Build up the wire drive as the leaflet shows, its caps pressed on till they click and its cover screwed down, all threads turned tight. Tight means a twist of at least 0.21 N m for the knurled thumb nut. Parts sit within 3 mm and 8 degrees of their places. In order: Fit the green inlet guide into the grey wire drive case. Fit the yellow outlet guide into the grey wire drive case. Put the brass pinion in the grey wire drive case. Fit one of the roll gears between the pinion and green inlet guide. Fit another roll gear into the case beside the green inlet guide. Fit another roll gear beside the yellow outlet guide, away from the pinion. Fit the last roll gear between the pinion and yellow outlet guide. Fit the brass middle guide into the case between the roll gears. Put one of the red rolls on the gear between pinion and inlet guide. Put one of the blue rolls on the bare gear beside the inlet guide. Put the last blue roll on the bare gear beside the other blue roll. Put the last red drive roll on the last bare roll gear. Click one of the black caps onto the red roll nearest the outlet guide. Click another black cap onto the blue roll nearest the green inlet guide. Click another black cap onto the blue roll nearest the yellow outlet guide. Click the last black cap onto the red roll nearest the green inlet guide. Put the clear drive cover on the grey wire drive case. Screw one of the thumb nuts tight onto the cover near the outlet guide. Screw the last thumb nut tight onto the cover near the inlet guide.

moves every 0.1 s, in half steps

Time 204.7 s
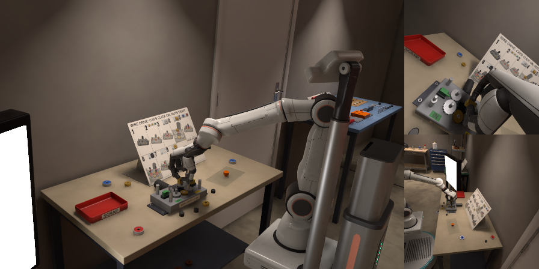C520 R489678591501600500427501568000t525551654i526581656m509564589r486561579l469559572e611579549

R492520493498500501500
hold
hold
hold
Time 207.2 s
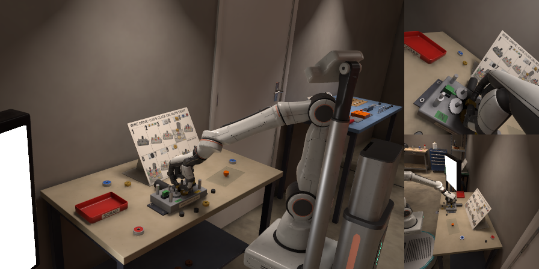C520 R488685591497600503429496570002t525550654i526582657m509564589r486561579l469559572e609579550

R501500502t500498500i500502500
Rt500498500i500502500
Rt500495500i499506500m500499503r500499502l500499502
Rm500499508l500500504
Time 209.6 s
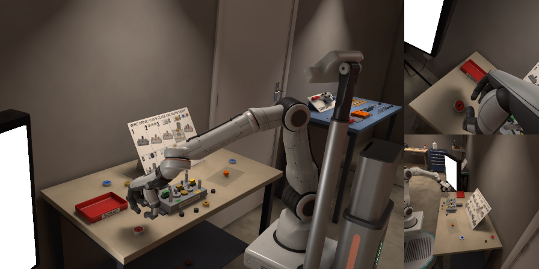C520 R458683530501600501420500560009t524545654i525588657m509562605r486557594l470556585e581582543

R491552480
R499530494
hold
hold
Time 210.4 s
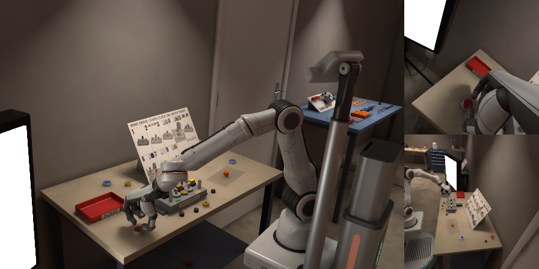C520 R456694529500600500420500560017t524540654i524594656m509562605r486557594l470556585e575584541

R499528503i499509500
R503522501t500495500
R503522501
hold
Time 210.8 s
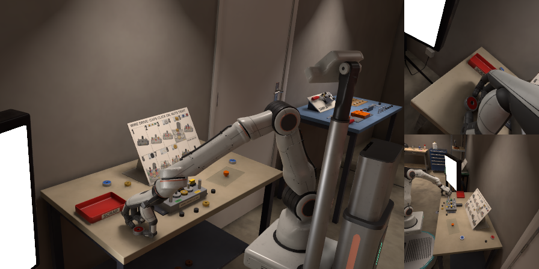C520 R456698529500600500420500560028t523532655i524600656m509562605r486557594l470556585e573585541

hold
R503500501
hold
Rt501506500i500498501
Rt501508500i500496501
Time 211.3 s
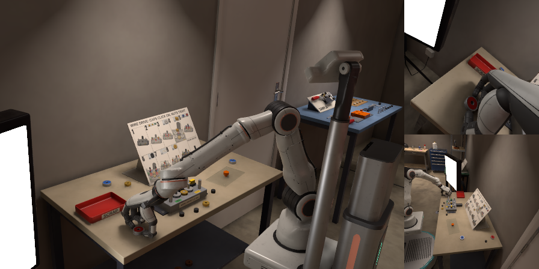C520 R456699530499600500420500560024t524535655i524599656m509562605r486557594l470556585e573585541

hold
Rt499499500i500495501
Rt499498500i500499500
Rt500503498i501495498m500500497r500501497l501500498
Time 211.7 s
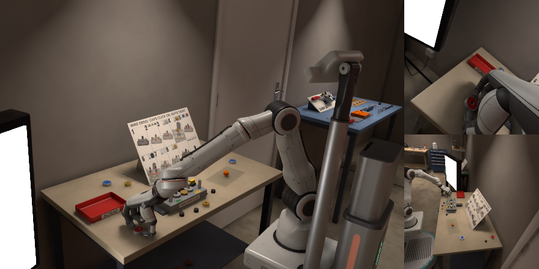C520 R456699530499600500420500560021t524537655i524596656m509562605r486557594l470556585e573585541

Rt500508497i501493497m500499495r500500496l501501496
Rt501509497i502491497r500500496
R501488502t501510497i501491497m500500495r500500496l501501496
R501474502500498500500m500500496r500500496l501501497
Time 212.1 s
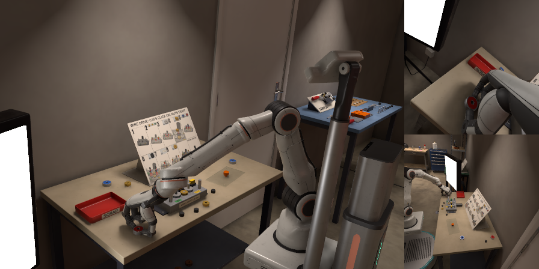C520 R456698530500600500420500560018t524539654i524594655m509562599r486557588l470557580e573585541

R503458505500496500500i501491497m500500496r499500496l500501497
R506444510500492500500m500500496r499501496l500500497
R514428524500490500500m500500496r500501496l500501497
R524416541500488500500m500500496r500501496l500501497
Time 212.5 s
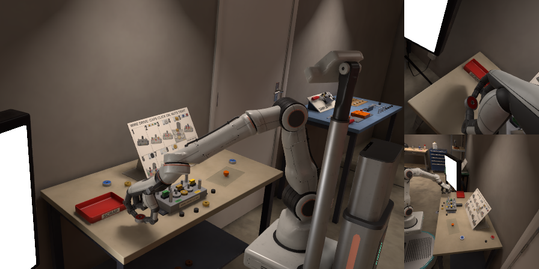C520 R458685533500600500416500555017t524540654i524594656m509562593r486558583l470558576e580583544

R534420559500486500500m500501496r500501497l500501497
R542428573500484500500
R547442581499484498500m500502498r499502498l500501498
R549452585499486498500
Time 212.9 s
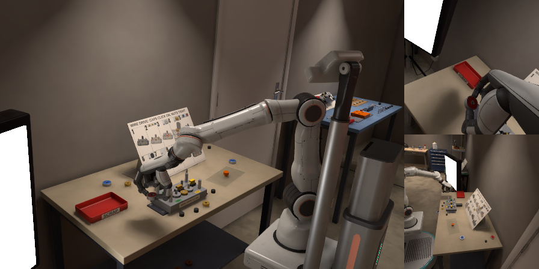C520 R466672546500600500411500546018t524540654i524594656m509563590r486559581l469559573e596579549

R552464590500486500500
R553474592502486499500m500500499r500502499
R554488593502486499500
R553500592502486499500
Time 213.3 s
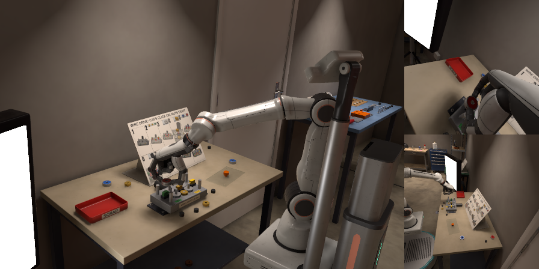C520 R479667568500600499406500534018t524540654i524594656m509564589r486561579l469560572e610579550

R547520581502488499500
R538536566502490499500
R524542541502492499500
R513536522502494499500
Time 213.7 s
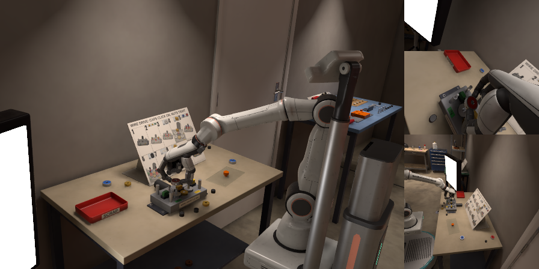C520 R485675580500600499404500527018t524540654i524594656m509564589r486561579l469560572e613579548

R505522509
hold
hold
hold
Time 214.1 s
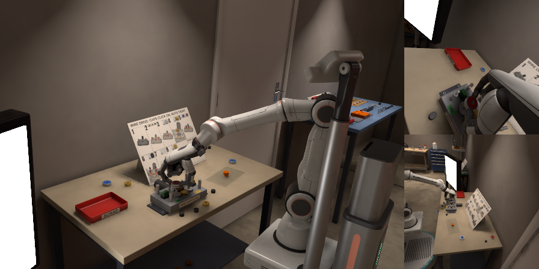C520 R486677581500600500404501526018t524540654i524594656m509564589r486561579l469560572e612579549

hold
R503506501499498503500
R505516501
R505516501
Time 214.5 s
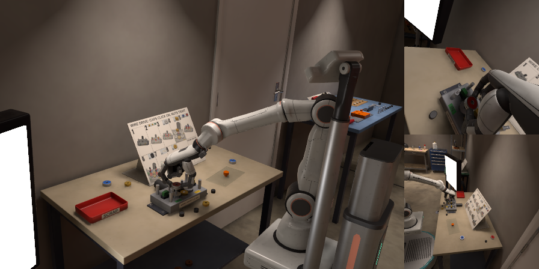C520 R486679581499600499403500525018t524540654i524594656m509564589r486561579l469560572e612579548

R503510501
R500508500
R500508500
R503510501
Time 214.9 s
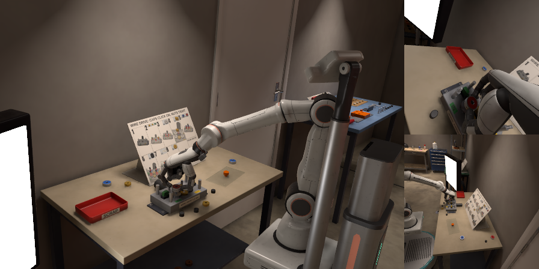C520 R486681580499600499403500526018t524540654i524594656m509564589r486561579l469560572e611579549

R503512501500498500500
hold
hold
hold
R500500500t500507498i501493498
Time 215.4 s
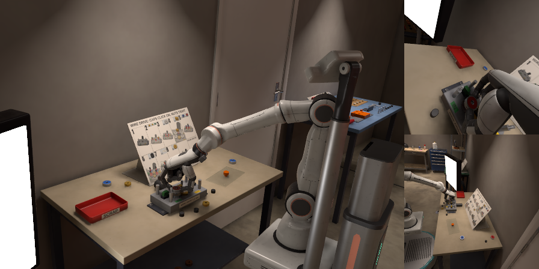C520 R486683580500600500403500525018t524540654i524594656m509564589r486561579l469560572e611579549

Rt500502499i500497499
Rt500499500i500501500
Rt500499500
R503498501t500499500i500502500
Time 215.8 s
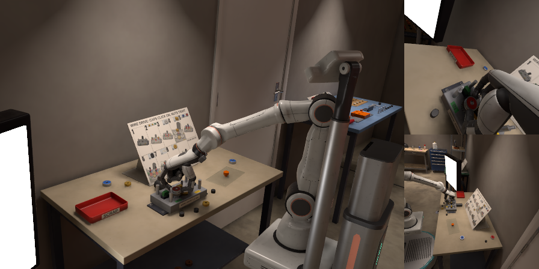C520 R486683580500600499403500525021t524538654i524596656m509564589r486561579l469560572e610579549

Rt500498500i500502500
Rt499495500i499504500m500499506r500498505l501497503
Rm500499508l500498504
Ri500503500m500499508r500496506l501497508
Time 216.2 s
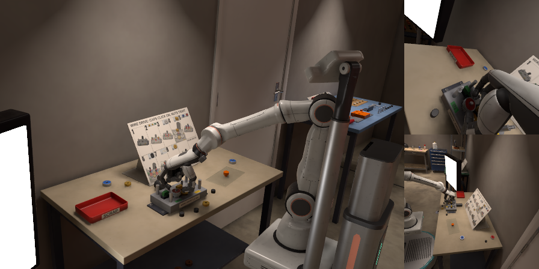C520 R486683580499600499403500525026t523534654i523600656m509563595r486559584l469557576e610579549

Rt500498500i500501500m500500509r500498508l500499505
Rm500500508
Rm500500506r500501505l501500502
R501494502r500500503l501500502
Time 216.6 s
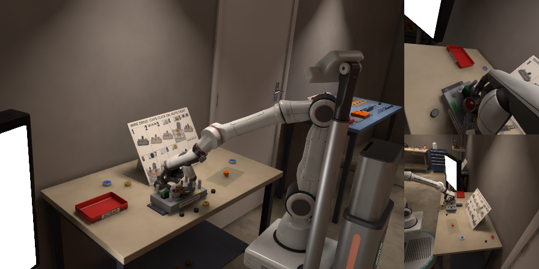C520 R486683580500600499403500525028t523532654i523601656m509562604r486557591l469556581e610579549

R500480500500502500500r500500503l501500502
R494464501500504500500m500500501l500500503
R468456505500510500500
R439458510499516498500
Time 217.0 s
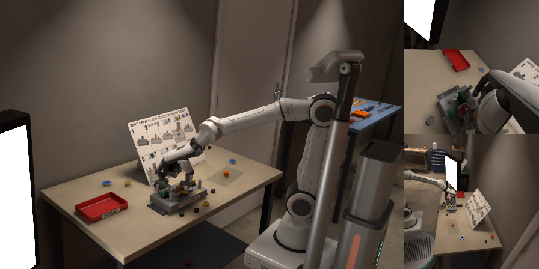C520 R483677581499600499404499529028t523532654i523600656m509562605r486557594l469556584e610579549

R414474515501520497500l501499501
R404488521502522499500
R401496525501522502500
R399498529501524502500
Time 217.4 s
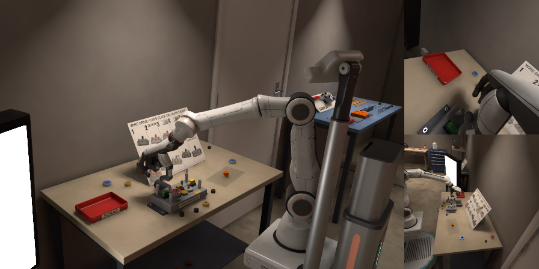C520 R460673586501600499411502546028t523532654i523600656m509562605r486557594l470555585e591580554

R401500532502524503500
R401500537502522503500
R406498541502522503500
R406500545502522503500
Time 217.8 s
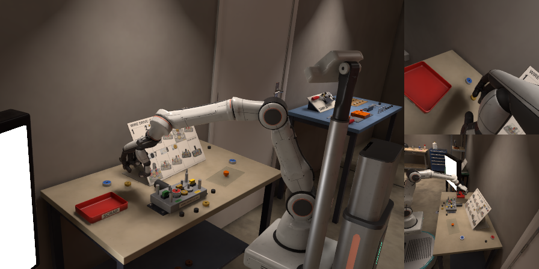C520 R439673594501600499420502560028t523532654i523600656m509562605r486557594l470555585e569587558

R410506548502522503500
R410512552502524503500
R414520555504524502500
R418526557504522502500
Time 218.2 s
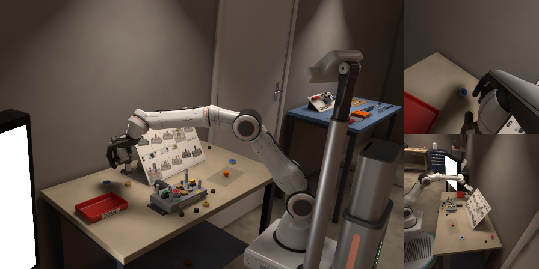C520 R420677606501600499432501574028t523532654i523600656m509562605r486557594l470555585e549600563

R425538555502522503500
R437548551502522503500
R458548536502516503500
R477544520502512503500
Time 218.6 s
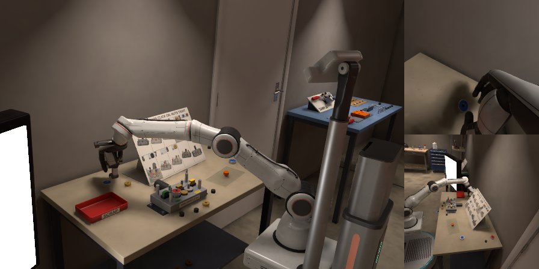C520 R407687615501600499443501582028t523532654i523600656m509562605r486557594l470555585e532620568

R492524509
R499506503501502502500
hold
hold
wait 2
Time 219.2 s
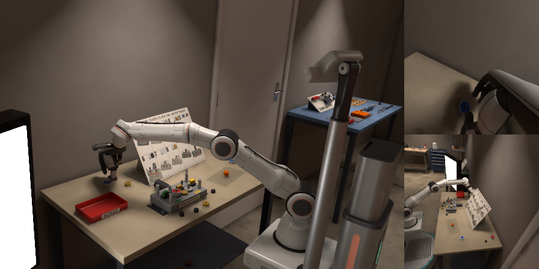C520 R407689615500600500445500584028t523532654i523600656m509562605r486557594l470555585e530623568

hold
R504496500
hold
hold
hold
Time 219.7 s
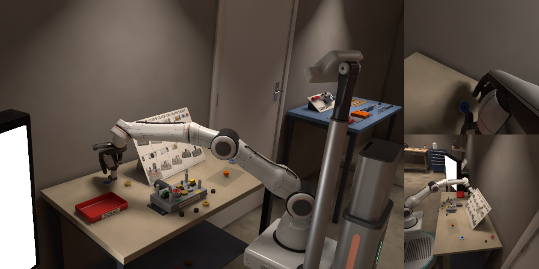C520 R407689615500600500445500584028t523532654i523600656m509562605r486557594l470555585e531622568

R500516496
R497532495
R500538496
R502526499
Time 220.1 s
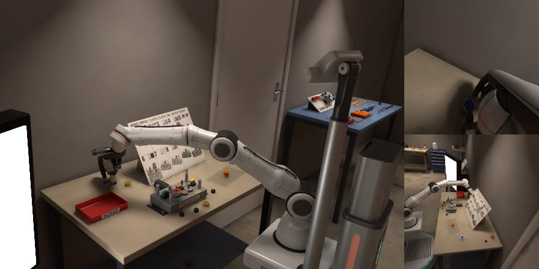C520 R406695615500600500445501584028t523532654i523600656m509562605r486557594l470555585e530624568

R502520499
R503520501
R503514501
hold
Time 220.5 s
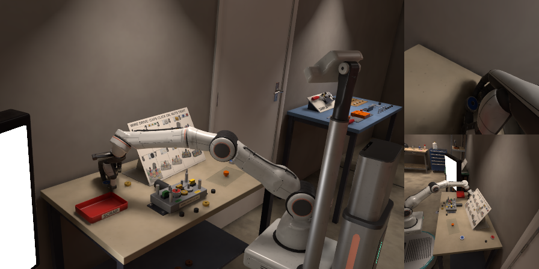C520 R406699614500600500445500584028t523532654i524600656m509562605r486557594l470555585e530624568

Ri500501501
hold
Rt501505500i500498501
Rt501507500i500496501
hold
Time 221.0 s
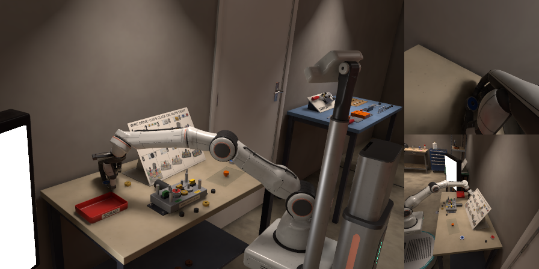C520 R406699615499600500445500584022t524537654i524597656m509562605r486557594l470555585e530624567

Rt500504500i500495500
Rt499497500i500495500
Rt499498500i500499500
Rt500502499i500497499m500500498r500500498l500501498
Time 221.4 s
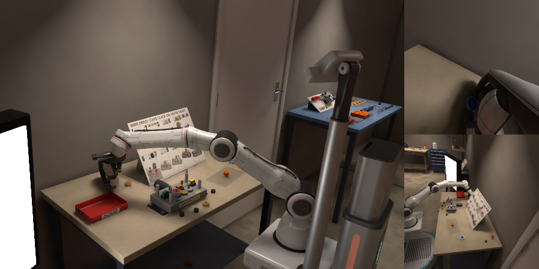C520 R406699615500600500445500584021t523536654i524594656m509562605r486557594l470555585e530624567

Rt501508498i501494498m500499495r500500496l501500496
Rt501510497i501492497r500500496l501501496
Rm500500495r500500496l501501496
Rt501510497i502491497m500500495r500500496l501501496
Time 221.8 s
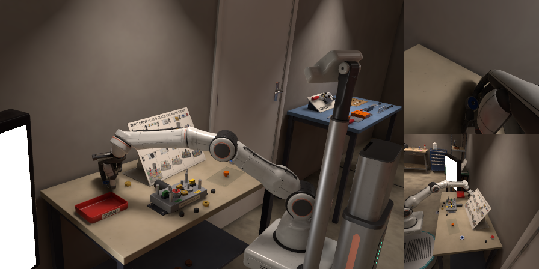C520 R406699614500600500445500584018t524539654i524593655m509562599r486557589l470557580e530624567

Rr500500496
Rm500500496r500501496l500501497
R503496501m500500496r500501496l500501497
R503488501
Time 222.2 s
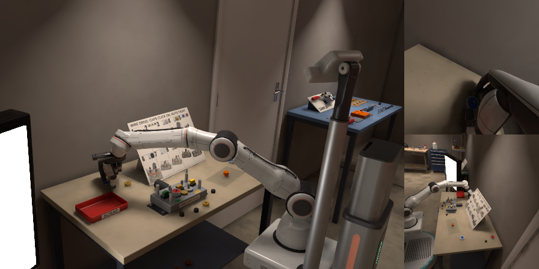C520 R406699614500600500445500584017t524539654i525594655m509562594r487557584l470558575e530624567

R504476500m500500496r499501496l500501497
R509458495500502500500
R518446487500504500500i501490497m500501497r499502498
R536440474500506500500m500502498r500502499l500501499
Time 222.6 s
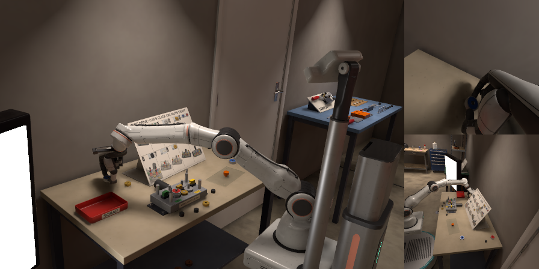C520 R409690612500600500447500585018t524539654i525594656m509563590r486559581l469559573e531621566

R555436463500506500500
R571440454502506499500r500502499
R583450452501508497500
R590462452498508497500
